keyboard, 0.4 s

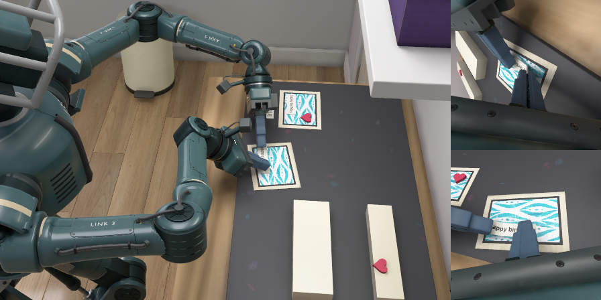R 78 1010 1008, 74 64 22, 29 -1 -96, 0. L 76 1001 1071, 5 67 -74, -5 74 67, 2. Base. Camera 1898, -1 69 72, 100 1 0

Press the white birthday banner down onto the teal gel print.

R> f3 L> z15
